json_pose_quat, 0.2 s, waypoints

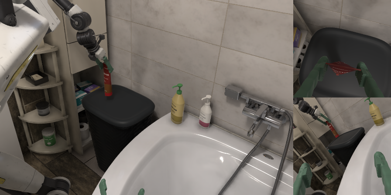R 431 -80 163, -1 100 -7, 93 -2 -37, 124. L 335 710 245, 32 39 -86, 77 -64 0, 56. Camera 451 -680 892, 7 85 -52, 100 -7 3
{"right": {"position": [0.431, -0.080, 0.163], "rotation": [0.567, -0.605, -0.410, -0.380], "gripper": 0.124}, "left": {"position": [0.335, 0.710, 0.245], "rotation": [0.114, -0.874, -0.408, -0.239], "gripper": 0.056}}

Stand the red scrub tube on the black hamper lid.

{"left": {"position": [0.304, 0.736, 0.232], "rotation": [0.123, -0.856, -0.448, -0.229], "gripper": 0.047}}
